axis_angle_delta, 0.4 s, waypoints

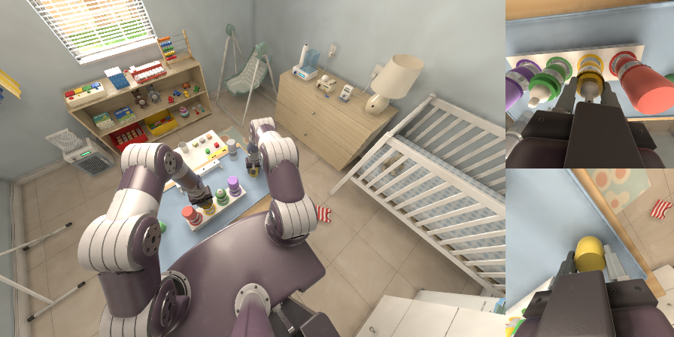R 463 -313 40, 0 1 -100, -37 -93 -1, 52. L 373 17 139, 1 -1 -100, 13 99 0, 46. Base. Camera -4 -38 940, 46 -26 -85, -50 -87 0

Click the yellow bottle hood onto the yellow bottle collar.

right position: 0.1 0.0 0.0; rotation: -0.38 0.93 -0.02 0.1; gripper: 5.0
left position: -0.2 0.1 -1.5; rotation: 0.05 0.05 -1.00 5.0; gripper: 3.6
base: 0.0 0.0 0.0
